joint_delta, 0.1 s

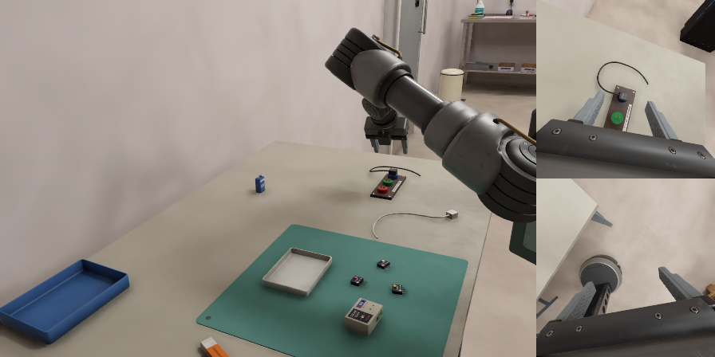R joints -10 138 21 117 -68 43 140, 393 -427 254, 0 0 -100, 0 -100 0, 110. L joints 115 12 -126 85 -25 11 -55, 667 5 111, 34 -49 -80, -77 -63 6, 71. Torso joints 645. Base. Camera -370 892 576, 84 -40 -38, -44 -90 -4

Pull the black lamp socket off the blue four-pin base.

L493506498499515493438500
